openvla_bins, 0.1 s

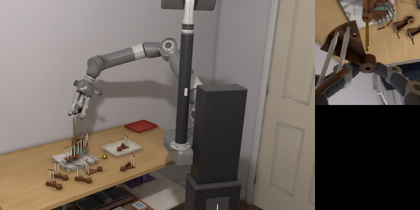R -451 25 1835, -47 88 8, 34 26 -90, 20, tips 0 -24 175, 30 108 170, 0 19 177, -30 94 176. Base. Camera 873, 4 -96 -29

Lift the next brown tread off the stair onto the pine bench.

125 129 118 129 130 128 8 128 128 128 128 128 128 128 128 128 128 128 128 128 128 128
